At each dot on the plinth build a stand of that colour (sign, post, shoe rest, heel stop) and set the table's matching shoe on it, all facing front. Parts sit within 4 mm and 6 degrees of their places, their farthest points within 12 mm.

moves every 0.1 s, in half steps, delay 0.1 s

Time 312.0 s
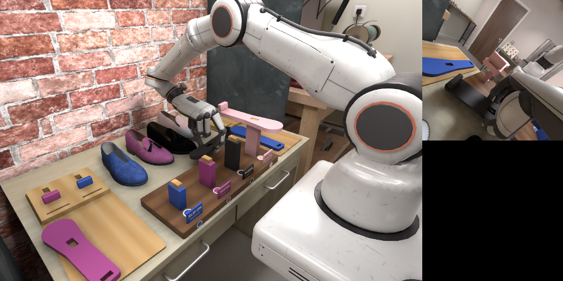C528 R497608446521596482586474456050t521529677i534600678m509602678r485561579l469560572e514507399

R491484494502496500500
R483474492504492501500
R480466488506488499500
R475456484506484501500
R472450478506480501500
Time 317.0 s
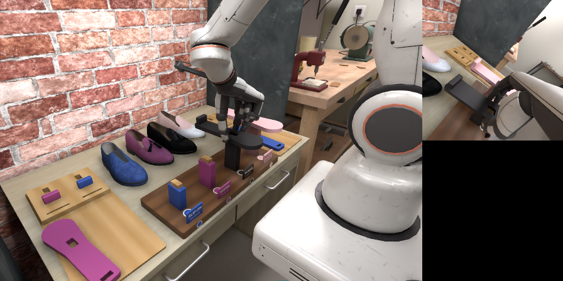C528 R516583420499600502564499577049t521530677i534599678m509601678r485561579l469560572e559449346

hold
R500506500
R500508500
R502508500
R502508500
R502510500
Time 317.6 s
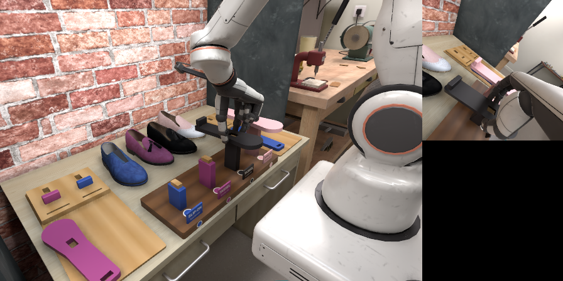C528 R516584420499600502564499577049t521530677i534599678m509601678r485561579l469560572e558449346

hold
hold
hold
R500506498
R500510498
R500512498
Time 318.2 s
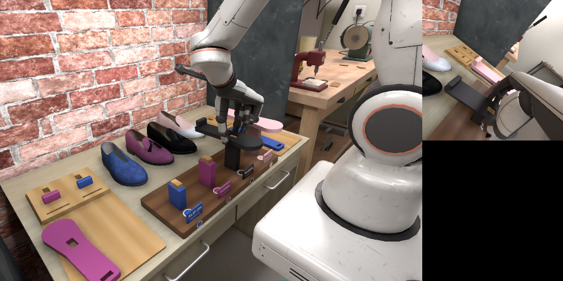C528 R516585420499600502564499577049t522530677i534599678m509601678r485561579l469560572e557449347

R500512498
R500512498
R500514498
hold
hold
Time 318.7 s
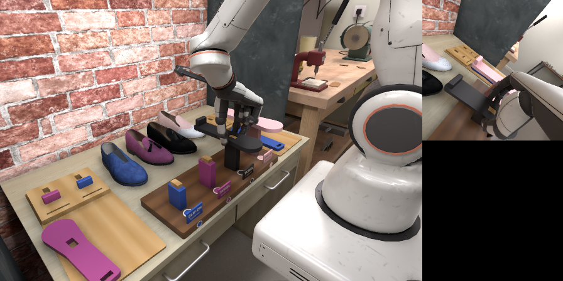C528 R515586420499600502564499577049t523530677i534599678m508601678r485561579l469560572e556450347

hold
R503504497t501530493
R503498497
hold
hold
hold
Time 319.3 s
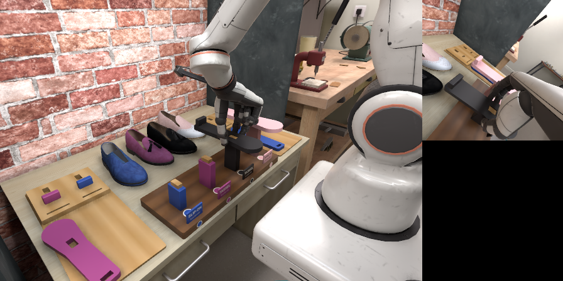C528 R515586420499600502564499577049t522529677i534599678m509601678r485561579l469560572e557450347

R502502500t500515497i499493498m500493498
R502504500t499500500i500499500m500499500
Rt500499500i500501500m500501500
Rt500499500i500502500m500502500
R500502498t500499500i500502500m500502500
Rt500498500i500503500m500503500
Rt500493500i500510500m500508500r500498505l501498505
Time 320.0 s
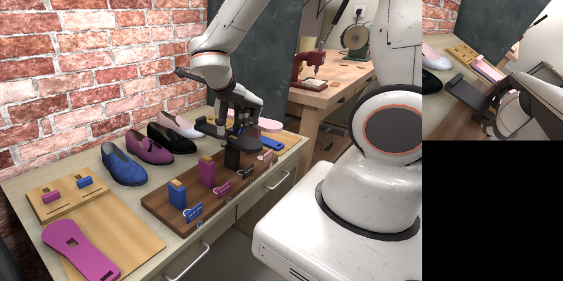C528 R515587420499600502564499577055t522526677i534602678m509604678r485561579l469560572e556450347

Rt499495500i500509500m500507500l500498504
Rr500497509l501497508
Rt499505500i500498500m500498500r500498510l501498509
R502482500500498500500t500508500i500495500m500495500
R500464500500496500500t500507500m500495500
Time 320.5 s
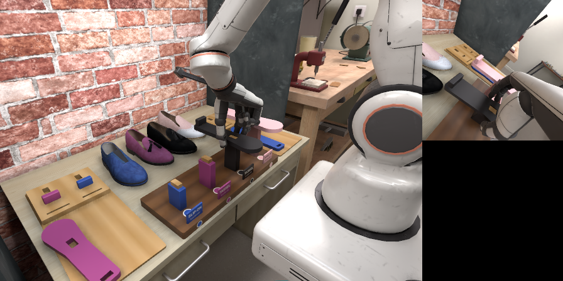C528 R515586420499600502564499577061t521526677i534608678m509608678r486557592l469556583e557449347

R484460497500484500500i500495500m500495500
R465468493500468500500t500505499i499497500m500497499l501500500
R432476485500456498500t500513497i499494499m500494498r500500496l501500497
R405484478502452498500t499500500i500499500m500499500r500500501l501500500
R385494475502452500500t500496501
